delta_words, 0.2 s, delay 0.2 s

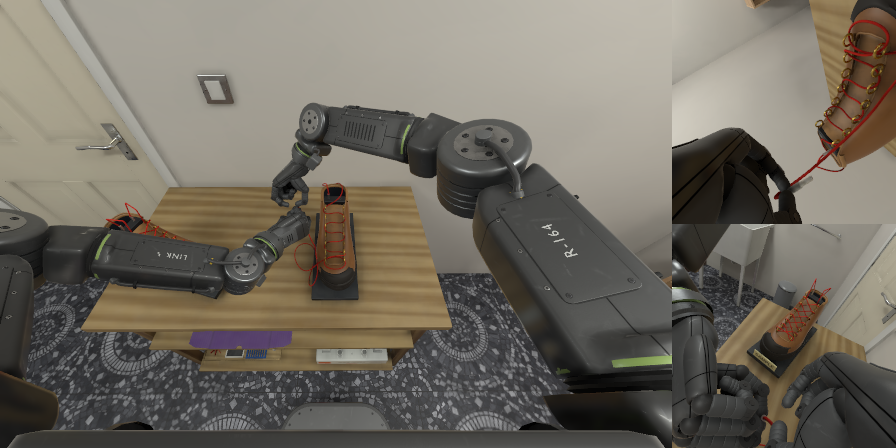R -100 426 406, 13 95 -28, -98 17 12, 7, tips 14 26 90, 15 53 91, 5 37 62, -8 34 55, -18 32 50. L -101 446 401, -17 24 96, -98 2 -18, 0, tips 14 -32 90, 16 -45 92, 5 -37 55, -8 -35 48, -18 -35 44. Base. Head 0 50. Camera 718, 0 77 64, 100 0 0

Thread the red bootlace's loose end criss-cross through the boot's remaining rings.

R right 19 up 9 away 7 tipaway 1 cw 2 tipright 1t500500500i500500500m500500500l500500500 L down 8 tipnear 7 ccw 6 tipright 8t501496498i501503499m500500500r500500500l500500500 B500500500 E500500
